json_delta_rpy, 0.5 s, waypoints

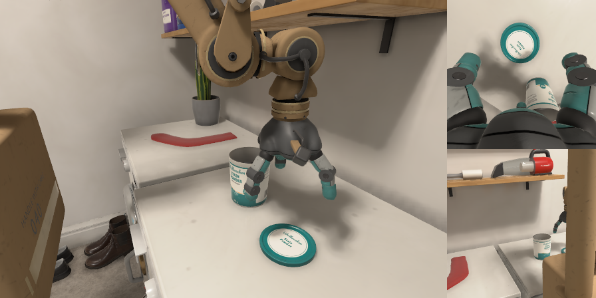R 588 -203 991, 4 0 -100, -50 86 -2, 130, tips 0 -75 119, 65 38 120, -65 38 120. Camera 309 -513 1218, 40 83 -38, 90 -44 -2

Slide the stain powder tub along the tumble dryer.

{"arm": {"position": {"x": 12.6, "y": 106.0, "z": 31.7}, "rotation": {"roll": 0.4, "pitch": -6.6, "yaw": 0.0}, "index": {"index_x": -0.2, "index_y": 0.1, "index_z": 0.1}, "middle": {"middle_x": -0.3, "middle_y": 0.4, "middle_z": 0.1}}}
